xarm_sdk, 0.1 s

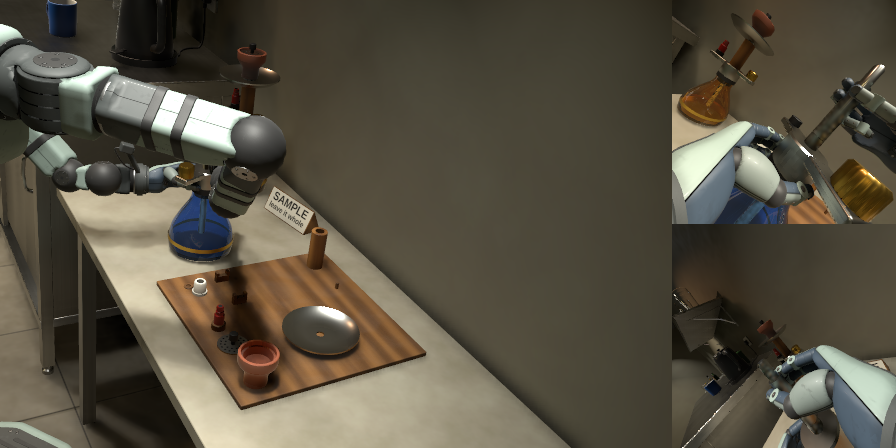R 468 -235 264, 31 95 -1, 95 -31 -1, 5, tips 14 30 103, 21 48 105, 6 47 105, -8 36 47. L 468 -236 156, -1 -100 0, -100 1 -1, 50, tips 14 -7 104, 18 -70 105, 5 -70 105, -10 -67 102. Base. Camera -751 -937 834, 84 28 -46, 39 -91 15
right.set_servo_cartesian([467.9, -234.9, 264.3, -111.8, -89.2, 3.8])
right.set_gripper_position(50)
right.move_thumb(13.7, 30.0, 103.1)
right.move_index(21.3, 47.8, 105.2)
right.move_middle(5.7, 47.0, 104.6)
right.move_ring(-8.2, 35.8, 47.2)
left.set_servo_cartesian([468.2, -236.4, 155.9, -66.6, -89.3, 156.0])
left.set_gripper_position(529)
left.move_thumb(13.6, -7.0, 104.4)
left.move_index(18.5, -69.7, 105.5)
left.move_middle(4.5, -69.9, 105.4)
left.move_ring(-9.7, -67.3, 102.2)
base.move(0.0, 0.0, 0.0)

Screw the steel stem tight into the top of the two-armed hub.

right.set_servo_cartesian([468.2, -238.4, 263.9, -135.5, -89.6, 27.6])
right.set_gripper_position(41)
right.move_thumb(13.8, 30.7, 102.1)
right.move_index(21.1, 47.7, 104.4)
right.move_middle(5.5, 47.1, 103.5)
right.move_ring(-8.2, 35.4, 47.4)
left.set_servo_cartesian([468.0, -234.6, 150.3, -161.9, -89.6, 251.3])
left.set_gripper_position(371)
left.move_thumb(13.8, -43.6, 95.4)
left.move_index(16.5, -49.0, 101.4)
left.move_middle(4.2, -58.3, 102.9)
left.move_ring(-9.5, -60.9, 101.5)
base.move(0.0, 0.2, 0.0)
